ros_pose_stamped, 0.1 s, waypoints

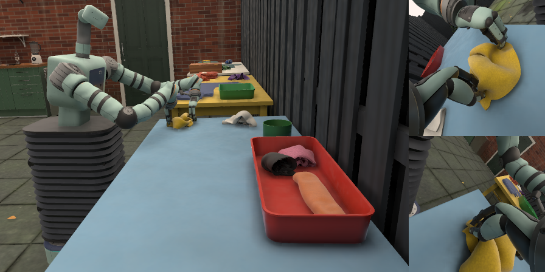R 457 48 23, 0 1 -100, -20 98 1, 0, tips 13 35 103, 19 47 104, 3 47 104. L 569 125 23, 0 -2 -100, -3 100 -2, 2, tips 14 -34 103, 19 -47 104, 3 -48 104. Base. Camera 763 -1549 425, -8 95 -29, 100 7 -4
right_pose: {position: {x: 0.4566, y: 0.0479, z: 0.0226}, orientation: {x: -0.103, y: 0.995, z: 0.007, w: 0.002}}
right_gripper: {position: 0.0000}
right_thumb: {thumb_x: 0.0135, thumb_y: 0.0354, thumb_z: 0.1027}
right_index: {index_x: 0.0194, index_y: 0.0473, index_z: 0.1044}
right_middle: {middle_x: 0.0030, middle_y: 0.0473, middle_z: 0.1043}
left_pose: {position: {x: 0.5693, y: 0.1248, z: 0.0232}, orientation: {x: -0.017, y: 1.000, z: -0.009, w: 0.000}}
left_gripper: {position: 0.0016}
left_thumb: {thumb_x: 0.0143, thumb_y: -0.0336, thumb_z: 0.1029}
left_index: {index_x: 0.0193, index_y: -0.0471, index_z: 0.1043}
left_middle: {middle_x: 0.0032, middle_y: -0.0485, middle_z: 0.1044}
base: {forward: 0.0000, left: 0.0000, turn_left: 0.000}

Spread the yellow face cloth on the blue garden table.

right_pose: {position: {x: 0.4596, y: 0.0429, z: 0.0590}, orientation: {x: -0.102, y: 0.995, z: 0.007, w: 0.001}}
right_thumb: {thumb_x: 0.0154, thumb_y: 0.0532, thumb_z: 0.0945}
right_index: {index_x: 0.0171, index_y: 0.0343, index_z: 0.0985}
right_middle: {middle_x: 0.0038, middle_y: 0.0424, middle_z: 0.1013}
left_pose: {position: {x: 0.5688, y: 0.1218, z: 0.0605}, orientation: {x: -0.059, y: 0.998, z: -0.004, w: 0.000}}
left_gripper: {position: 0.0000}
left_thumb: {thumb_x: 0.0157, thumb_y: -0.0527, thumb_z: 0.0939}
left_index: {index_x: 0.0172, index_y: -0.0344, index_z: 0.0983}
left_middle: {middle_x: 0.0036, middle_y: -0.0420, middle_z: 0.1014}
base: {forward: 0.0000, left: -0.0003, turn_left: 0.000}
